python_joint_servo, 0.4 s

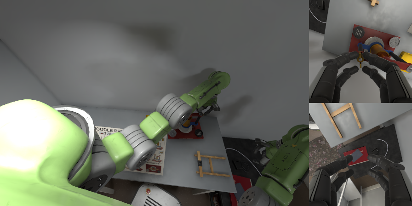R joints 21 -3 66 45 127 139 107, 511 -361 189, 0 0 -100, 100 -2 0, 31, tips 18 -24 147, 18 23 147, -18 23 147, -18 -23 146. L joints -22 45 46 1 36 -112 10, 635 -23 232, 0 0 -100, -66 75 0, 7, tips 19 12 146, 18 -12 146, -18 -12 147, -18 12 146. Torso joints 805. Base. Head 28 50. Camera 103 34 848, 56 30 -77, 47 -88 0
right.servo_j([0.363, -0.053, 1.155, 0.791, 2.214, 2.426, 1.866])
right.gripper.move(0.031)
right.move_thumb(0.018, -0.024, 0.147)
right.move_index(0.018, 0.023, 0.147)
right.move_middle(-0.018, 0.023, 0.147)
right.move_ring(-0.018, -0.023, 0.146)
left.servo_j([-0.380, 0.787, 0.799, 0.016, 0.631, -1.948, 0.168])
left.gripper.move(0.007)
left.move_thumb(0.019, 0.012, 0.146)
left.move_index(0.018, -0.012, 0.146)
left.move_middle(-0.018, -0.012, 0.147)
left.move_ring(-0.018, 0.012, 0.146)
torso.move(0.805)
base.move(0.000, 0.000, 0.000)
head.move(0.488, 0.875)

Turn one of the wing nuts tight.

right.move_index(0.018, 0.024, 0.147)
right.move_middle(-0.018, 0.023, 0.146)
right.move_ring(-0.018, -0.024, 0.146)
left.servo_j([-0.380, 0.759, 0.741, 0.130, 0.654, -1.990, -0.422])
left.gripper.move(0.008)
left.move_thumb(0.019, 0.011, 0.146)
head.move(0.486, 0.875)
